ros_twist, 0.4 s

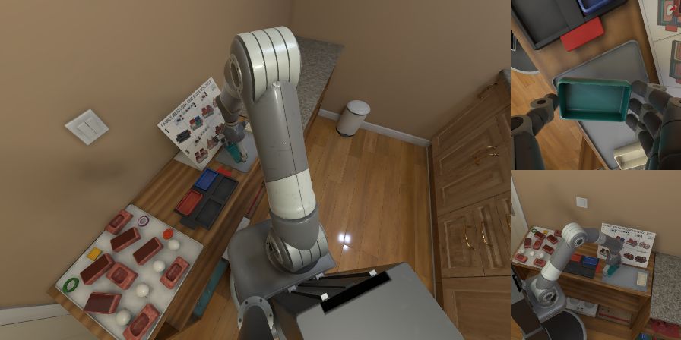R 583 27 93, 1 0 -100, 96 27 0, 107, tips 0 -69 176, 30 62 178, 0 61 178, -30 61 178. Base. Camera 6 133 789, 51 -19 -84, -34 -94 0

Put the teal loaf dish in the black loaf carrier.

twist: {linear: {x: -0.091, y: 0.067, z: 0.010}, angular: {x: 0.01, y: 0.00, z: -0.66}}
gripper: {position: 0.093}
thumb: {thumb_x: 0.000, thumb_y: 0.000, thumb_z: 0.000}
index: {index_x: 0.000, index_y: 0.000, index_z: 0.000}
middle: {middle_x: 0.000, middle_y: 0.000, middle_z: 0.000}
ring: {ring_x: 0.000, ring_y: 0.000, ring_z: 0.000}
cmd_vel: {linear: {x: 0.000, y: 0.000}, angular: {z: 0.000}}
